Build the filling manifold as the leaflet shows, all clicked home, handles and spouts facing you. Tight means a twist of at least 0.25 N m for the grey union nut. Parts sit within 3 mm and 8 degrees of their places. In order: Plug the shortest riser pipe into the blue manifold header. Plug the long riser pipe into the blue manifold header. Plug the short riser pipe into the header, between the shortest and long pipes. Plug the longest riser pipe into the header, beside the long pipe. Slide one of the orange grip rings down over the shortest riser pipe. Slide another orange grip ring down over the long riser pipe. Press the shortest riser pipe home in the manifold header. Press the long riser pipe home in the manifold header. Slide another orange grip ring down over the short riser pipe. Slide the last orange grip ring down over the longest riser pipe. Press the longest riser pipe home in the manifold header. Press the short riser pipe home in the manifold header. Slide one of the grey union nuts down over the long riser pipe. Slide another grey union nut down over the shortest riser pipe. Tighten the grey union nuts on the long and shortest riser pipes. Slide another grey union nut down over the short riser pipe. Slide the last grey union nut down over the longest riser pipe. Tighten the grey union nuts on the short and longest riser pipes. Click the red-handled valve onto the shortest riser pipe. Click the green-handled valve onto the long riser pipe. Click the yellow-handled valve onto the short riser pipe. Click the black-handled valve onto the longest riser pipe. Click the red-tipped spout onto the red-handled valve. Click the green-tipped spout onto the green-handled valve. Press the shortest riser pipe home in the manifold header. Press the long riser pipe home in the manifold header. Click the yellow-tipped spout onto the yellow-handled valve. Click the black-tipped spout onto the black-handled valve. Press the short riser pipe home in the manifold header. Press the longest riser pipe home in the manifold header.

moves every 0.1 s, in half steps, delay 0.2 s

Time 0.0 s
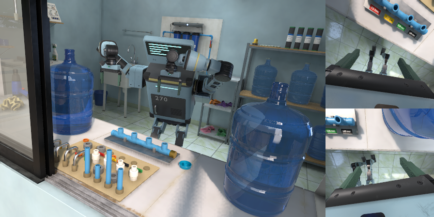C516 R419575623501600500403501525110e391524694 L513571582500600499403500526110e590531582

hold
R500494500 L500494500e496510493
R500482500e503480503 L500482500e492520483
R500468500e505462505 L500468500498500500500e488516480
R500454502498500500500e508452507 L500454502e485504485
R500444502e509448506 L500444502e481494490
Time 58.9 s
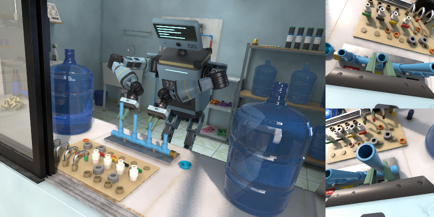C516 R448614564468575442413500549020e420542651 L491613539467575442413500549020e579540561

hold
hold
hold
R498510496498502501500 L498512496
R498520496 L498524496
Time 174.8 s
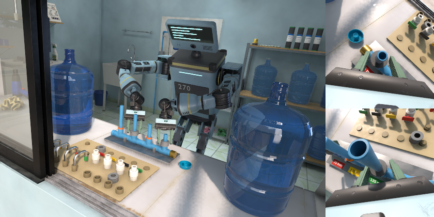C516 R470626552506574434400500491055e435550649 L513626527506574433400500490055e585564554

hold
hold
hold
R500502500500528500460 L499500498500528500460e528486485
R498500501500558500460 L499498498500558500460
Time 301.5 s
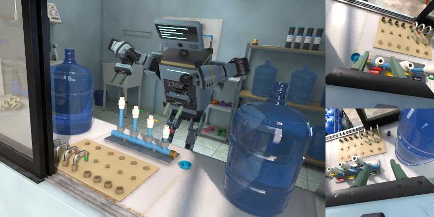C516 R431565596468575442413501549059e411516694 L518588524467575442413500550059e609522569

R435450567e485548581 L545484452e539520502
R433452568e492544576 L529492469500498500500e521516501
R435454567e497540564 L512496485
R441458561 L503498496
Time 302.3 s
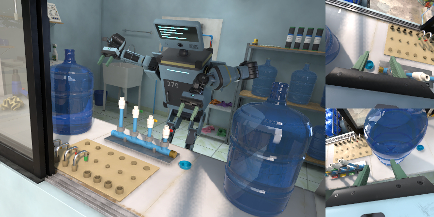C516 R404544624468575442413501549059e407530727 L533583509467574441413500549059e621525571

hold
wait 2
R500498500498500501500 L500498500
R501484502e495510494 L500482500e512536494
R502462504498500501500e492508484 L500460500498500501500e520562495
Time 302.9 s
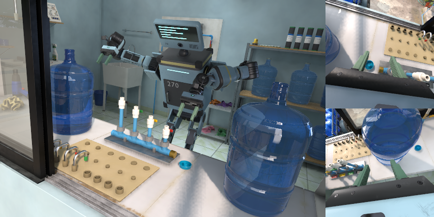C516 R403543625468575442413500549059e407530728 L533583509467574441413500549059e621525571

R501452502e494502479 L504448495496500502500e513558500
R500454500e498496479 L503452496e500548504
R497466499e500494482 L501464497e489542510
R496488497e502506481 L499488498502500499500e483548511
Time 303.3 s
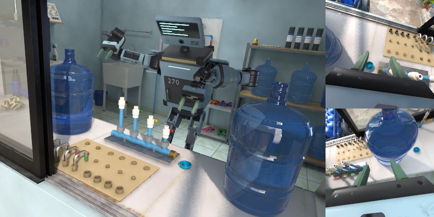C516 R403534626467574441413500549059e406531725 L533573509466573441413500549059e624535570

R495508496502500499500e499522480 L500510500e484554508
Re499520485 L500518500e490536503
hold
L498492501
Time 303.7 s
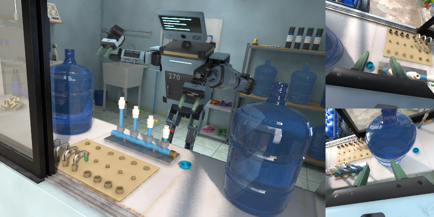C516 R403532625468574442413501549059e406533721 L533572509467574442413500549059e621545572

L499498503500500500500
hold
Le503476496
Le507460496
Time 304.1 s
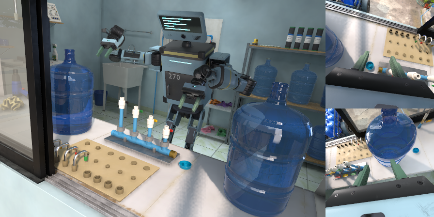C516 R403532626468574441413501549059e406534721 L533572509467574442413500549059e621546572

Le508458498
Le506460499
Le504460498
L498500501e502460499
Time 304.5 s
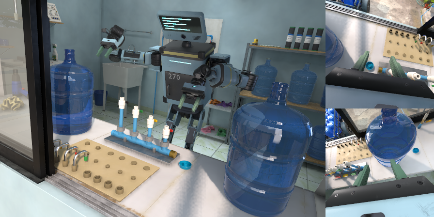C516 R403532626468574441413501549059e406534720 L533572509467574441413500549059e622540572

Le500462500
Le498460501
Le496460502
L500500500e495460503
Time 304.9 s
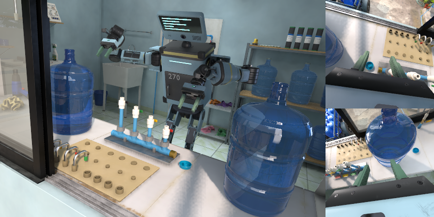C516 R403532625468574441413501549059e406534720 L533572509467574441413500549059e623531572

Le495462503
Le493460504
L498500501e491460505
L498496501e489460505
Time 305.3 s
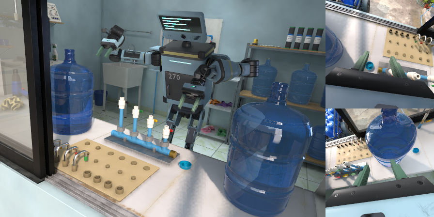C516 R403532625468574441413501549059e406534720 L533572509467574441413500549059e622522572

L501502502502500499500e493474504
hold
hold
hold
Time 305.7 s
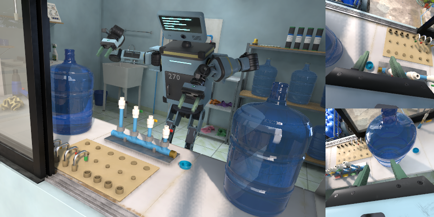C516 R403532626468574441413501549059e406534720 L533572509467574441413500549059e620514573

hold
hold
Re501488506
Re503474514
Re503474519
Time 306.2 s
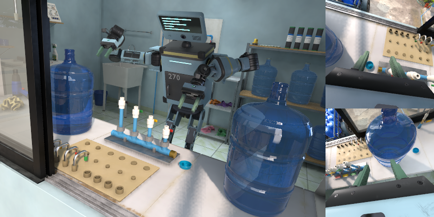C516 R403532625468574441413501549059e406534720 L533571509467574441413500549059e620514573

Re503476514
Re503478514
Re504476512
R502498499500500500500e504474512
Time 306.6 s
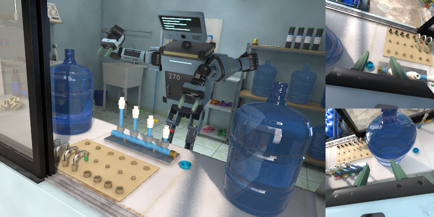C516 R403532625467574441413500549059e407529724 L533572509467574442413501549059e620514573

Re504476512
Re504478512
Re503480510
Re502480508
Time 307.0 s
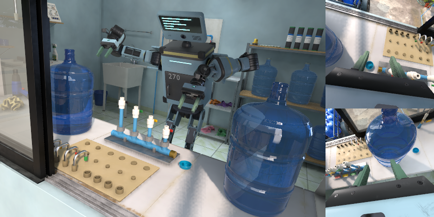C516 R403532625467574442413500549059e407523726 L533572509467574442413501549059e620514573

Re505480509 Le500500500
Re507480510
R500502500e507480510
Re506480508
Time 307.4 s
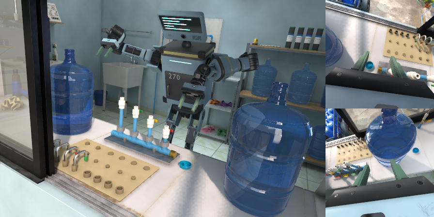C516 R403532625467574442413500549059e408519729 L533571509467574441413500549059e620514573

Re507478510
Re508476507
R502498499e506480508
Re507478505
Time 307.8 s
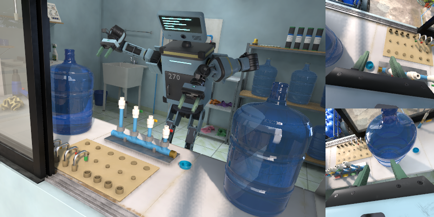C516 R403532625467574442413500549059e410514731 L533572509467574442413501549059e620514573

R500500500
hold
hold
hold
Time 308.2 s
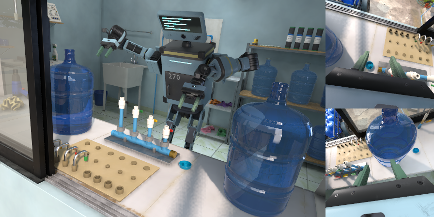C516 R403532625467574442413500549059e411510732 L533571509467574442413500549059e620514573

B501500499
B507498493
B517495482
B530492470
B541488459
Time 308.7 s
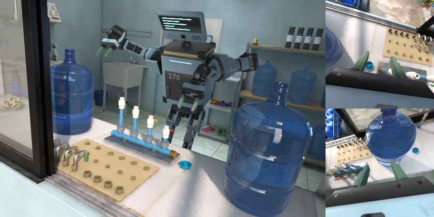C516 R402532626467574442413500550059e411510732 L531571509467574442413500550059e618514572

B549485449
B555482442
B558481440
B558481440
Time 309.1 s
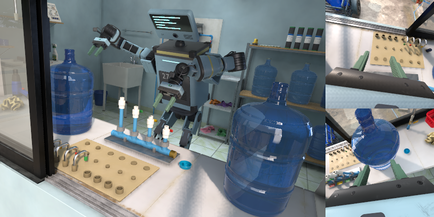C516 R382532632460574446420500560059e404510737 L496572500460574446420500560059e590514552

B556482441
B552483445
B545486452
B536489462
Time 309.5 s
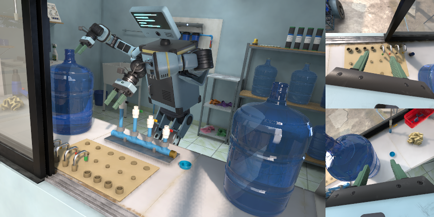C516 R353532647451574455433500574059e394510746 L440572496451574455433501574059e543514530

B525493474
B513496486
hold
hold
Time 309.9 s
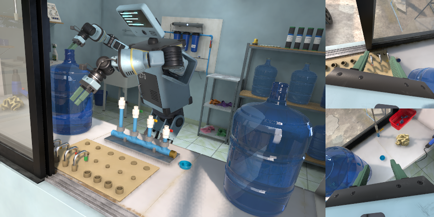C516 R335533659446574461442501582059e389510752 L403572499446575461442501582059e510514520

hold
hold
hold
hold
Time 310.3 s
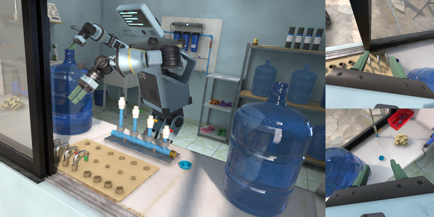C516 R336532661445574461443500582059e389510753 L403571499445574461443500582059e509514520

hold
hold
L499514494500496500476
L500534487500490500500
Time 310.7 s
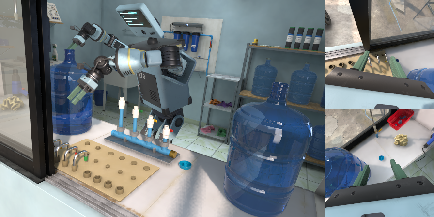C516 R335532660445574461443500582059e389510753 L402572499445574461443500582059e509514520

L500558480500482500500
L501578473500474500500
L502594468500468500500e456540504
L501598466500468500500e451542508
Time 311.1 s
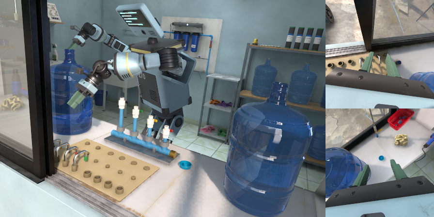C516 R335532660445574461443500582059e389510753 L402579497448574457437500577035e506518519

L501596466500468500500e451550511
L504594468500470500500e455554513
L504584475500476500500e462550514
L502570484500484500500e470542512
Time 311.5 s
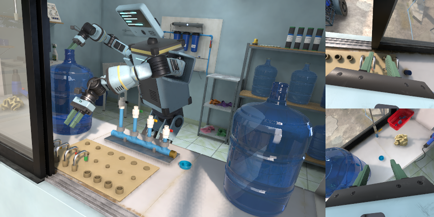C516 R335532660445574462443500582059e389510753 L402600489460574446420500560035e496528521

L500546493500492500500
L500522497
hold
L500504500
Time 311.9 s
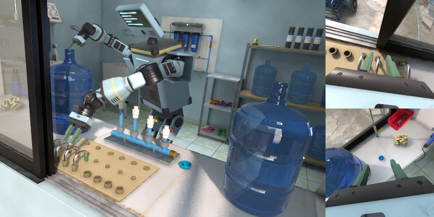C516 R335532660445574462443500582059e389510753 L403615486467574442413500549035e489537523

hold
hold
hold
L496510495
L491522488
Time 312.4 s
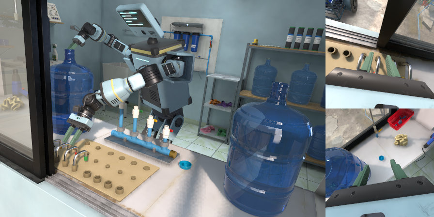C516 R335532660445574461443500582059e389510753 L403616485467574442413500549035e489538524

L487538485
L485546481500502500500
L490548487
L498542493
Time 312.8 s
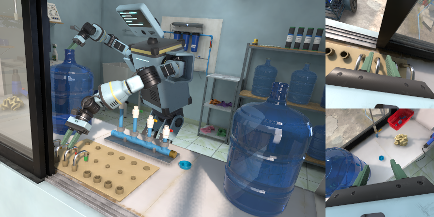C516 R335532660445574461443500582059e389510753 L401621483467574442413500549035e486542525

L500532497
L500522500e488510509
L499512502
hold
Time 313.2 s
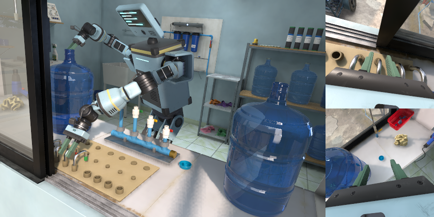C516 R335532660445574462443500582059e389510753 L400630481467574442413500550035e482549528

hold
L502502501500500500464
L500500500
hold
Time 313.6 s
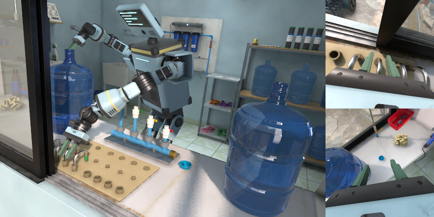C516 R335532660445574461443500582059e389510753 L399632481467574442413500550035e481549529

hold
hold
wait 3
L501492498
L501482498
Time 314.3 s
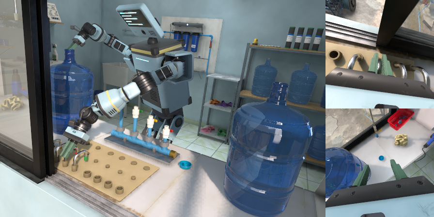C516 R335532660445574461443500582059e389510753 L399632481466574442413500550011e481549529

L500464500
L500450503
L500436507500502500500
L501432516500504500500e519450485
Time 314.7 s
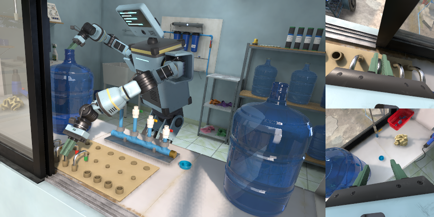C516 R335532660445574461443500582059e389510753 L399628481467574442413500550011e483546528

L500424533500508500500
L499420550501510498500
L499422560501514498500
L500424566500516500500e527448491
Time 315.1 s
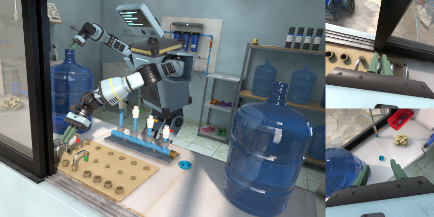C516 R335532660445574461443500582059e389510753 L399612485464574443415500553011e488536524

L499424567500516500500e522448494
L500422568501516498500e520452497
L500426568501516498500e517454501
L499422567500514500500
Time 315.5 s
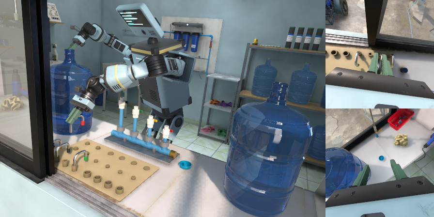C516 R335532660445574461443500582059e389510753 L400595499458574447422500562011e494524522

L500424568500516500500
L499422567500516500500
L499422567500516500500
L499424567500516500500e507458510
